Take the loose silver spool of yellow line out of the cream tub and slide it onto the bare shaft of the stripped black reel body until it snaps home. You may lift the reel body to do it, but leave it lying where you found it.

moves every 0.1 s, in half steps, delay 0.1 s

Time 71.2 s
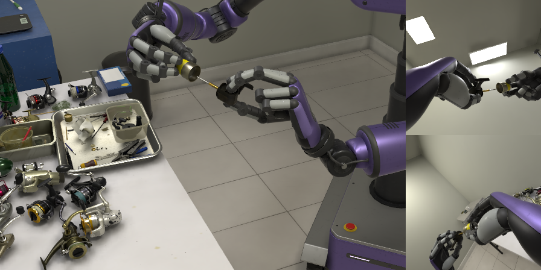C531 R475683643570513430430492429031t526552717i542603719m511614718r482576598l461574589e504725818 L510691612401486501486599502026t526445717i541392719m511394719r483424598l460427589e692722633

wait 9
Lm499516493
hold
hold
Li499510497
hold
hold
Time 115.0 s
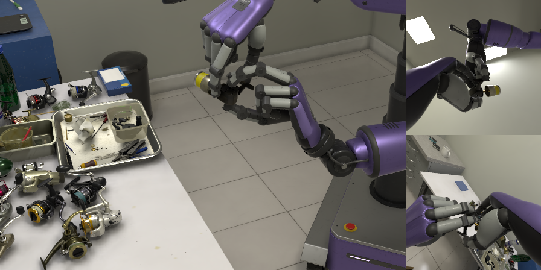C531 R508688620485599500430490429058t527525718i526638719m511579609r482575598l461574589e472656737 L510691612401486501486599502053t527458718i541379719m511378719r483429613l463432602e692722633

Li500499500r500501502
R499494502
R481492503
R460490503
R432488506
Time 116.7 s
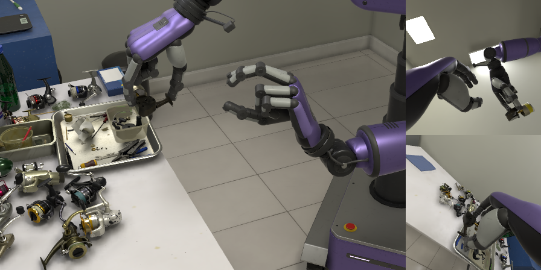C531 R452704634487599507408490462058t527525718i526638719m511579609r482575598l461574589e466658763 L510692612401486501486599502054t527458718i541378719m511378719r483430616l462432605e692722633

R415538534500526506500
R415538534500526506500e504514485
R414540534500526506500e505514483
R413538536498526506500e506516479
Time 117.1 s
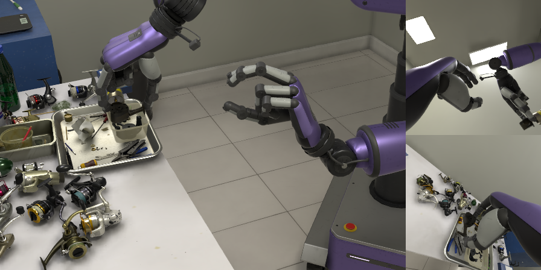C531 R434713642488599510403490480058t527525718i526638719m511579609r482575598l461574589e466660765 L510691612401486501486599502054t527458718i541378719m511378719r483430616l462432605e692722633

R415540534498526506500e508520473
R420544532500526506500e509524467
R432552527500522506500t500531495r500501499e510528463
R451552519500514506500e510526465
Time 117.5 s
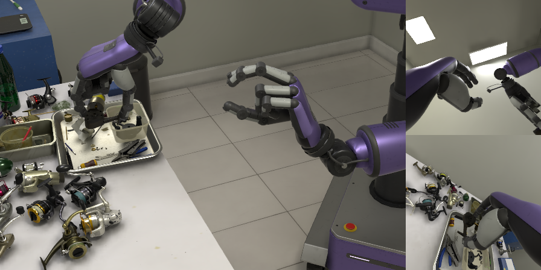C531 R415723648490599513401490499058t527525718i526638719m511579609r482575598l461574589e467662764 L510691612401486501486599502054t527458718i541378719m511378719r483430616l462432605e692722633

R468550512e510526474
R481552507498500508500e508528477
R488560505e509530476
R491564504e511534476
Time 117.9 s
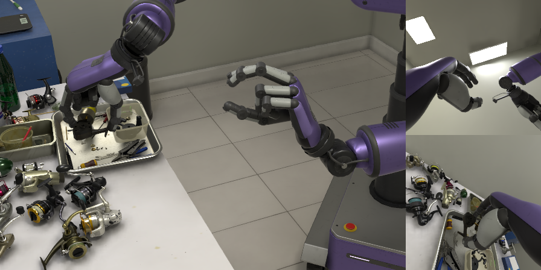C531 R407735651490598514401489505058t526525718i526638719m511579609r482575598l461574589e468666764 L510691612401486501486599502054t527458718i541378719m511378719r483430616l462432605e692722633

R491558502e511530474
R497534503
hold
R504494501
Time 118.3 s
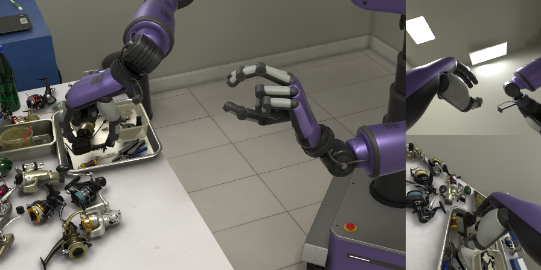C531 R404747652488598514401487505058t526525718i526638719m511579609r482575598l461574589e468670764 L510691612401486501486599502054t527458718i541378719m511378719r483430616l462432605e692722633

hold
hold
hold
R498510499502498501500
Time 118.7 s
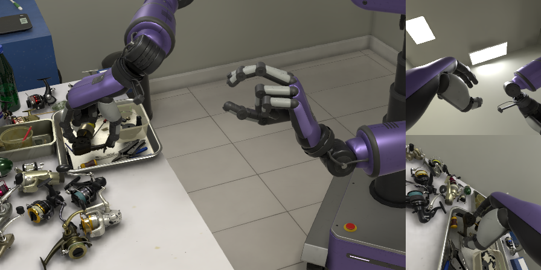C531 R404747651488598513401487505058t526525718i526638719m511579609r482575598l461574589e468670764 L510691612401486501486599502054t527458718i541378719m511378719r483430616l462432605e692722633

R497526497503498503500
R498536499503498503500
R500532500
R501520502
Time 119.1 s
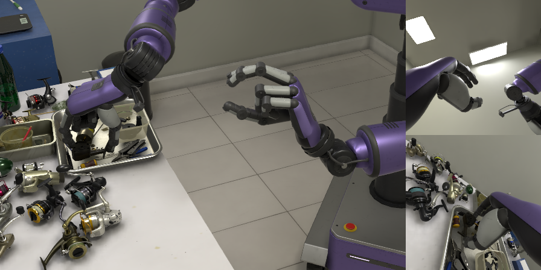C531 R403752651487598515401486504058t526525718i526638719m511579609r482575598l461574589e469672762 L510692612401486501486599502054t527458718i541378719m511378719r483430616l462432605e692722633

R504512501
R503506503
hold
hold
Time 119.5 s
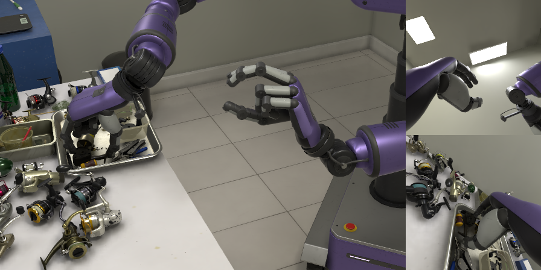C531 R404756651487598515401486504058t525525717i526639719m511579609r482575598l461574589e470674762 L510691612401486501486599502054t527458718i541378719m511378719r483430616l462432605e692722633

hold
R501500502t501516499i501484499
Rt500499500i500499500l500500501
Rt500498500i500501500l500500501
Rt500497500i500502500l501500500
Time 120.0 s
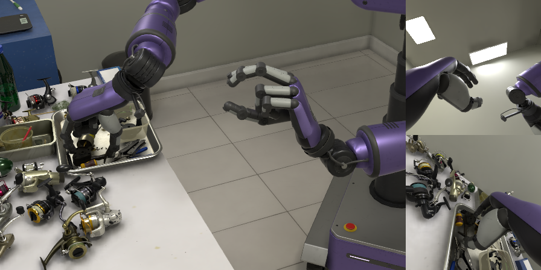C531 R403756651487598515401486504060t525524718i526641720m511579609r482575598l461574589e470674762 L510691612401486501486599502054t527458718i541378719m511378719r483430616l462432605e691722633

R501500502t500496500i500503500l501500500
hold
Rt500496500
hold
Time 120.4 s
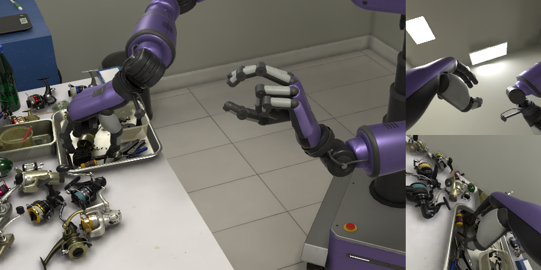C531 R403756651487598515401486504064t525522717i526644719m511579609r482576598l461574589e470674762 L510691612401486501486599502054t527458718i541378719m511378719r483430616l462432605e692722633

Rt500496500
Rr501500500l499500500
Rt500496500
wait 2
R502490501
R504478501r499500500l501500500
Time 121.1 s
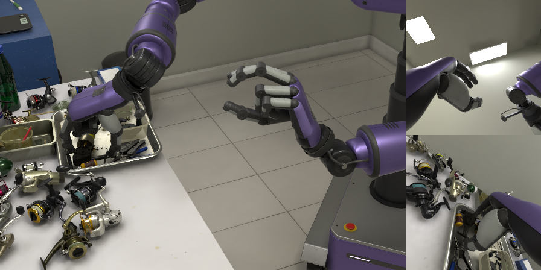C531 R403756651487598515401486504066t525519717i526644719m511579609r483576598l459574589e470674762 L510691612401486501486599502054t527458718i541378719m511378719r483430616l462432605e692722633

R502462501t501500500m500499505r499499503l502498503
R501452502t501502500m500499510r500494506l502499505
R503446505m500499510r500498508l502498507e501488475
R510442509m500500511r500499505l503495507e498482477
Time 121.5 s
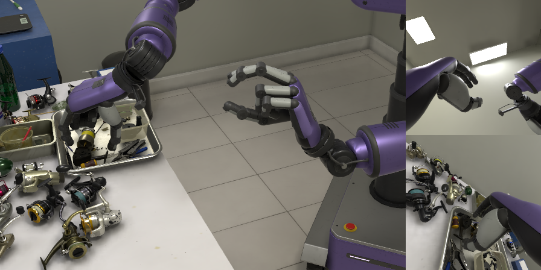C531 R404748651486598514401485504066t526519717i526644719m511578617r483571603l461572593e469672763 L510691612401485501485599502054t527458718i541378719m511378719r483430616l462432605e691722633

R519428514m500499509r500499503l502496506
R527416522t500501500m500499507r499501506l501499507
R532410526m500499504r499501506
R532418528r500501505l500500503
